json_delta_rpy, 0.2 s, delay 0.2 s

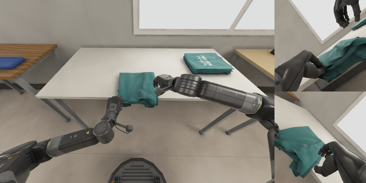R 505 -119 906, 23 8 -97, 92 32 24, 40, tips 15 19 124, 21 74 126, 4 74 125, -13 75 122, -28 77 109. L 473 94 831, 69 -10 -72, -71 9 -69, 0, tips 15 -38 125, 21 -51 126, 5 -50 126, -12 -47 121, -28 -49 109. Base. Head 0 42. Camera 129 0 1309, 67 0 -75, 0 -100 0

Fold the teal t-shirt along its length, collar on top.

{"right": {"grip": 0.42}}
